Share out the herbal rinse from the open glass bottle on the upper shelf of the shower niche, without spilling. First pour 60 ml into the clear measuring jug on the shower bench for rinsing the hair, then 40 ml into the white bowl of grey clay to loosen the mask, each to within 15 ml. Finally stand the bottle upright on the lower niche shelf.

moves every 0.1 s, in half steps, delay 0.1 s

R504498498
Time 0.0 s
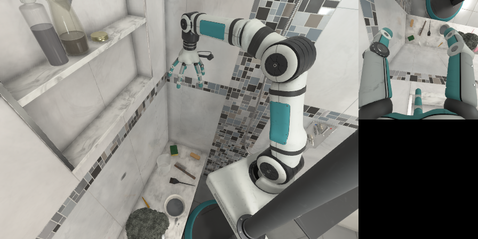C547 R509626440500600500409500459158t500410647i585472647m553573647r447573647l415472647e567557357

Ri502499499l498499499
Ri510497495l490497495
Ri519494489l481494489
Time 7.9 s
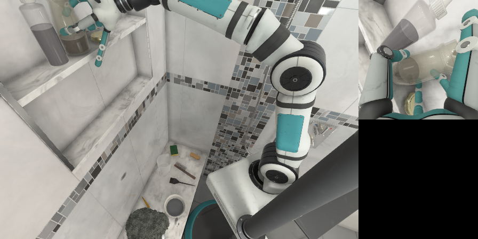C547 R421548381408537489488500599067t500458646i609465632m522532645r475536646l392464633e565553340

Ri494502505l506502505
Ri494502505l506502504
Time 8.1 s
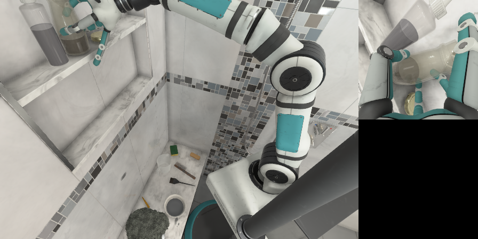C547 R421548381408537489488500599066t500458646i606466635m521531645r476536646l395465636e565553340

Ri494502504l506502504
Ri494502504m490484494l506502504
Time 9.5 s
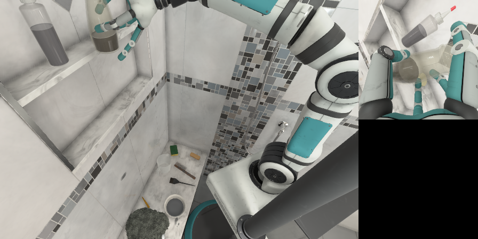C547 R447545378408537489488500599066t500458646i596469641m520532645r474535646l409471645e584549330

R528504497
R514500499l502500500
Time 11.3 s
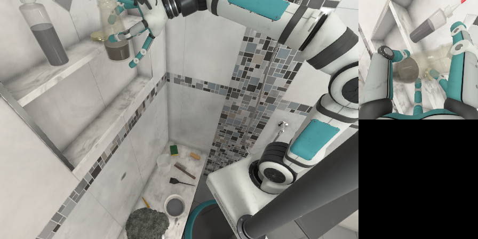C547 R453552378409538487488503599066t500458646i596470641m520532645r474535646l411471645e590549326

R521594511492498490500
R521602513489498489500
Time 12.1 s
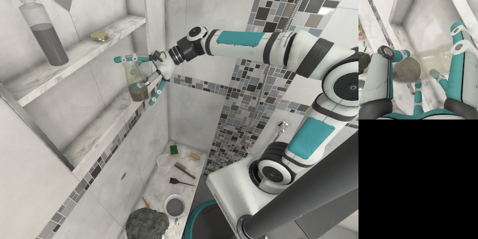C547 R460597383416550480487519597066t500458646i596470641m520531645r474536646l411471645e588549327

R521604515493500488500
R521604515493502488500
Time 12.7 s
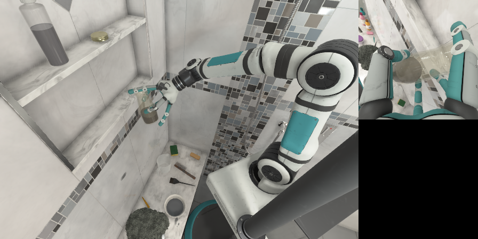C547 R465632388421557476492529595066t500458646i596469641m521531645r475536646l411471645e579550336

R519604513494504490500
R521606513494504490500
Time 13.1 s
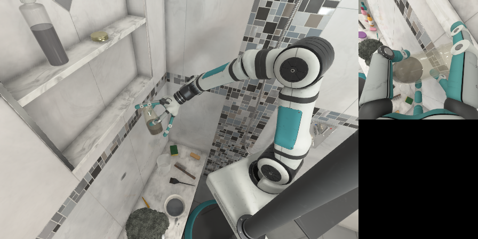C547 R469656391425561475496534594066t500458646i596469641m521531645r475536646l411471645e570553346

R519604513493506488500t499527489m497483494r515476490
R519604511496506490500
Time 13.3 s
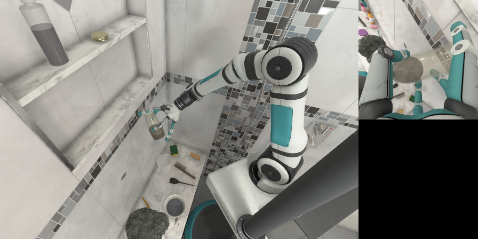C547 R470668393427563475500536593066t500458646i596469641m521531645r475536646l411471645e566556352

R519604513496508490500
R519604513494508490500
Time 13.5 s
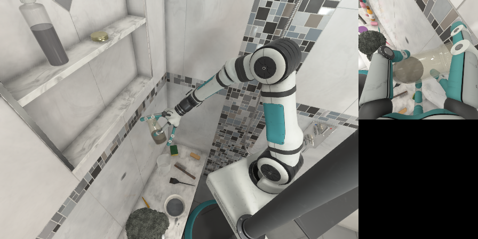C547 R472679394428565476503538592066t500458646i596469641m521532645r475536646l411471645e561559358

R519604513494508490500
R517604511494508490500
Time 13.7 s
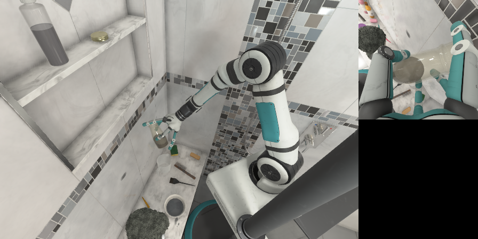C547 R474691396430567476507540591066t500458646i596469641m521532645r475536646l411471645e556564365

R517604513494510490500
R519604513494510490500
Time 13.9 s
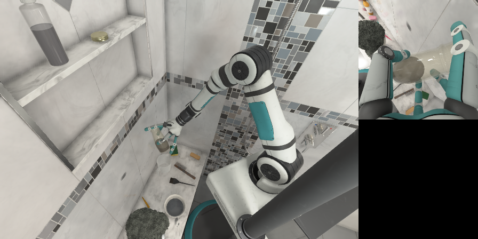C547 R475703397432569476511542590066t500458646i596469641m522532645r475536646l411471645e552570371

R517604513494510490500
R517604511493512488500
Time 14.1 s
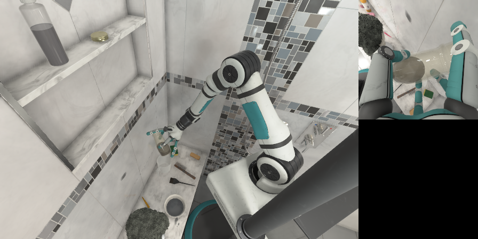C547 R477715399434571477516544588066t500459646i596469641m522532645r475536646l411471645e547577377

R517604511493514488500
R517604511494514490500
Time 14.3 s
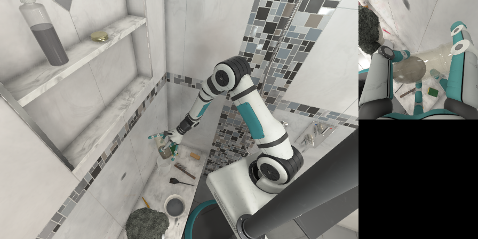C547 R478727400436573478522546586066t500459646i596469641m522532645r475536646l411471645e544584383

R515604511494514490500
R515604511493514488500t499527489r514474489
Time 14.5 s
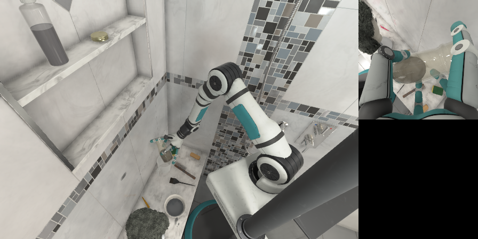C547 R479739402437575479528547584066t500459646i596469641m522532645r475536646l411471645e540593388

R515604511491516488500
R512604509491516488500
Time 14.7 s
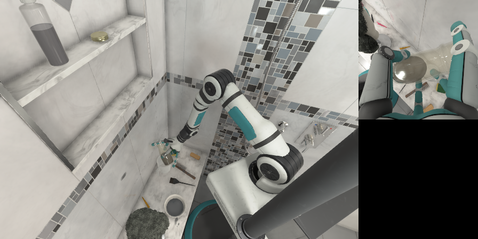C547 R481751403440577480535548581066t500459646i596469641m522532645r475536646l411471645e538602392

R512604509491518488500
R512604507491520488500
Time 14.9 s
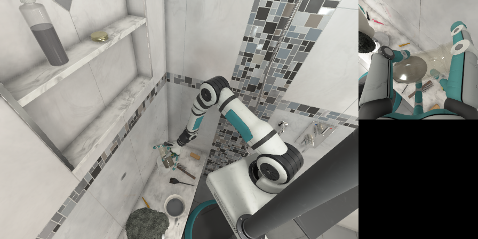C547 R482762404442579480541549576066t500459646i596469641m522532645r475536646l411471645e536612395

R512604507489520489500
R510602508489522489500t499527489m497484495
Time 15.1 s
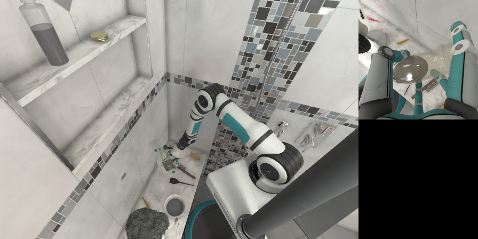C547 R483774405444581482549550571066t500459646i596469641m522532645r475536646l411471645e534622396

R508598506489524489500
R506584504489522489500
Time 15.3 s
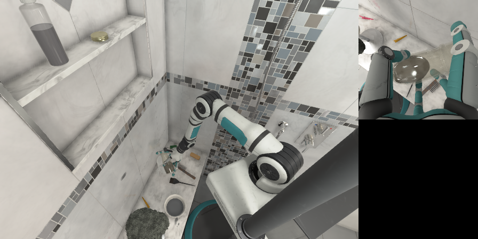C547 R483786406446582482557551564066t500459646i596469641m522532645r476536646l411471645e533633397

R504566502492518490500
R504542502496512492500
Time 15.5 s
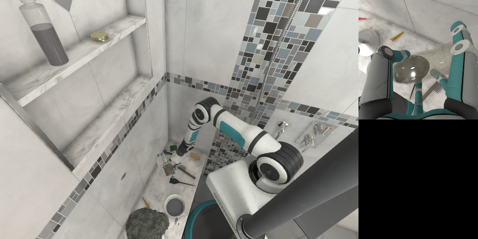C547 R484795407448584483564551558066t500459646i597469641m522532646r476536646l411471645e533642397

R504522500498508496500
R502506500
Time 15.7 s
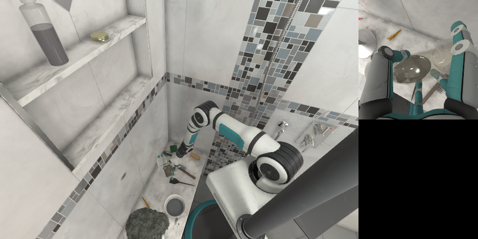C547 R484800407450585484567550555066t500459646i597469641m522532646r476537646l411471645e533647396

hold
R502496498500500500500
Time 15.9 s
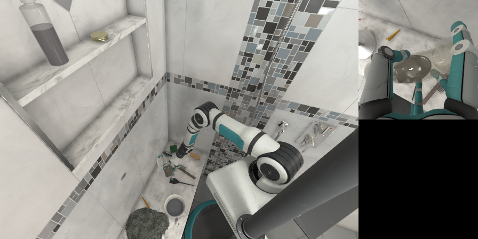C547 R484800407450585484568550553066t500459646i597469641m522532646r476537646l411471645e532649396

hold
R502496500498500500500
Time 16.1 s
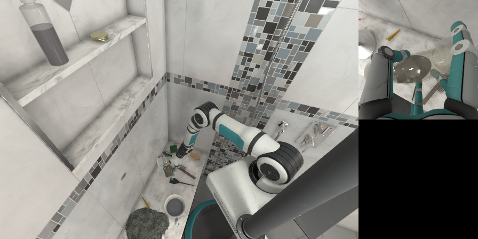C547 R484800407450585484568550553066t500459646i597469641m522532646r476537646l411471645e532649396

R502498500496500498500t499527489r513473489
R502500500494500498500
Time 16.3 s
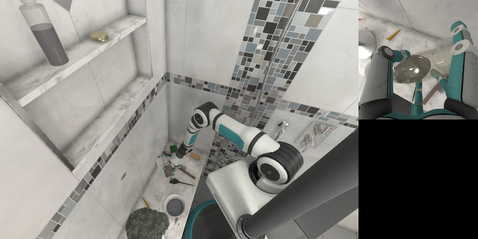C547 R484800407450585484568550553066t500459646i597469641m522532646r476536646l411471645e532649396

R502508498488500497500
R502514498482500495500
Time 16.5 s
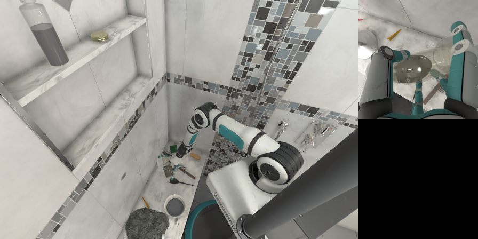C547 R484801407451585481569551552066t500459646i597469641m522532646r476536646l411471645e533649396

R502516498480500493500
R502516500478500493500
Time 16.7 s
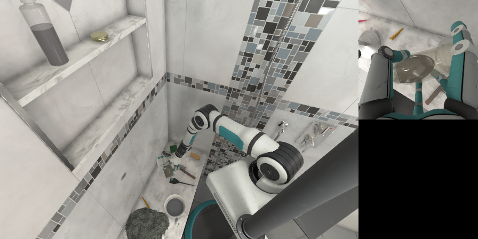C547 R484803406453585475570553548066t500459646i597469641m522532646r476536646l411471645e534653396

R502518502478502493500
R502518502480502493500
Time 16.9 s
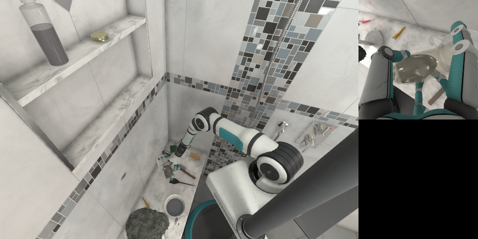C547 R484806406455583468571555543066t500459646i597469641m522532646r476536646l411471645e535657396

R500508502482500495500
R500498502484500495500
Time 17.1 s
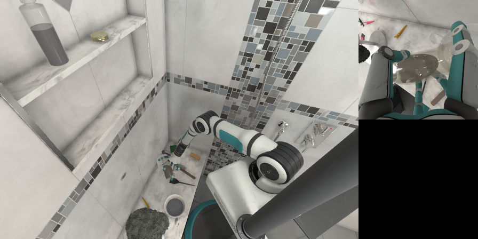C547 R484808406457582462573556539066t500459646i597469641m522532646r476536646l411471645e536663396

R502492502488500497500
R502492500492500496500t499527489m497485495r513472488
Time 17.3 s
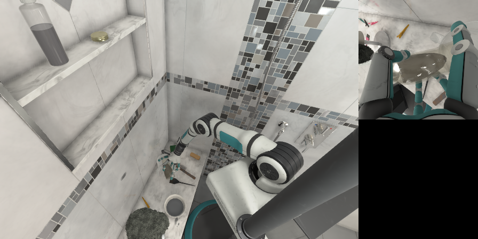C547 R484808406459581457574557536066t500459646i597469641m522532646r476536646l411471645e538666395

R502492502494500498500
R502494500492500498500
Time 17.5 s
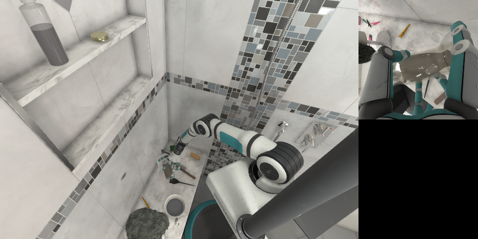C547 R484807406460580455575557534067t500459646i597469641m522532646r476536646l411471645e538667395

R502494502492500498500
R502492500494500498500
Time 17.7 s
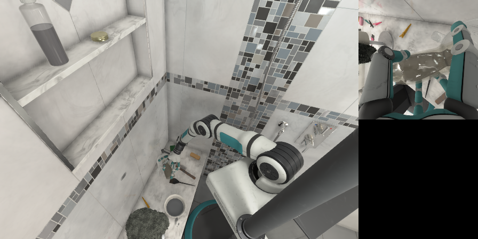C547 R484807406461579453575557533067t500459646i597469641m522532646r476536646l411471645e539669395

R500490502494500498500
R502490502494500498500
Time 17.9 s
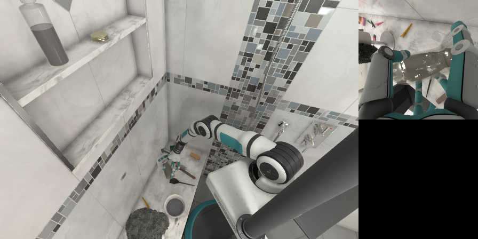C547 R484806406461578451576557531067t500459646i597469641m522532646r476536646l411471645e539670395

R502492502494500498500
R502494500494500498500
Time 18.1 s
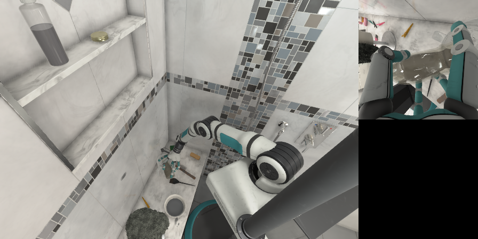C547 R484806407462577449576557530067t500459646i597469641m522532646r476536646l411471645e540671394

R502494500
hold
